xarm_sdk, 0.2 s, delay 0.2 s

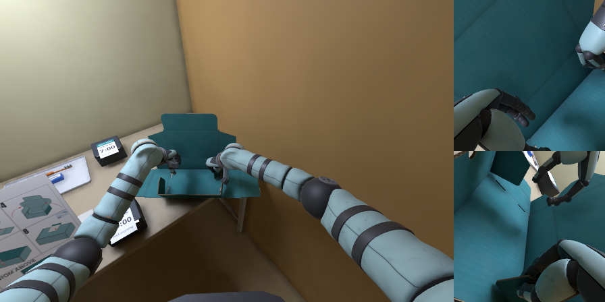R 603 31 848, 23 -10 -97, 50 87 3, 0, tips 11 31 104, 17 40 105, 3 41 105. L 588 188 897, 0 -7 -100, -99 11 -1, 41, tips 13 -13 104, 18 -66 106, 3 -66 105. Base. Head -2 40. Camera 112 -3 1439, 72 -3 -69, -3 -100 0
right.set_servo_cartesian([603.4, 31.1, 847.9, 178.2, 14.5, 149.7])
right.set_gripper_position(0)
right.move_thumb(10.5, 31.4, 103.8)
right.move_index(17.4, 40.1, 104.8)
right.move_middle(3.4, 41.3, 104.5)
left.set_servo_cartesian([587.9, 188.0, 897.5, -179.4, -4.2, -96.6])
left.set_gripper_position(428)
left.move_thumb(12.8, -13.0, 104.2)
left.move_index(17.6, -66.4, 105.5)
left.move_middle(3.4, -65.9, 105.1)
base.move(0.0, 0.0, 0.0)
head.move(-1.9, 39.8)

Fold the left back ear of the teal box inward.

right.set_servo_cartesian([603.3, 30.4, 844.8, 178.6, 14.3, 149.8])
right.set_gripper_position(1)
right.move_thumb(17.1, 63.7, 85.9)
right.move_index(15.5, 19.0, 92.1)
right.move_middle(4.5, 30.2, 97.7)
left.set_servo_cartesian([608.3, 253.7, 917.0, -184.6, -23.4, -78.4])
left.set_gripper_position(219)
left.move_thumb(13.9, -28.7, 101.8)
left.move_index(17.6, -54.0, 103.1)
left.move_middle(3.4, -59.4, 103.7)
base.move(0.0, -0.3, 0.0)
